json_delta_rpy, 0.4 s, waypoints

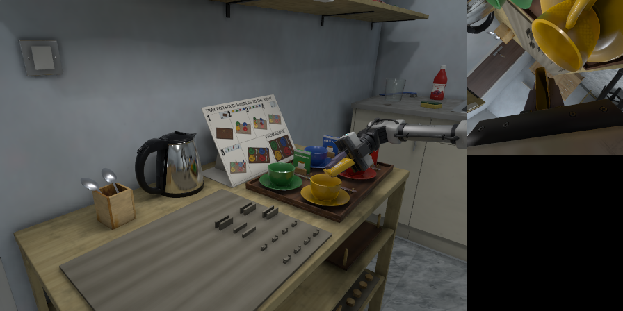R 682 -107 129, -8 93 -37, -49 -35 -80, 16. Base. Camera 114 521 461, 83 -45 -34, -48 -88 -1

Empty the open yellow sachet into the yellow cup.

{"arm": {"position": {"x": -6.6, "y": -3.3, "z": 0.4}, "rotation": {"roll": -1.5, "pitch": -28.0, "yaw": 12.4}, "grip": 0.13}, "base": {"forward": 0.1, "left": -0.1, "turn_left": 0.0}}
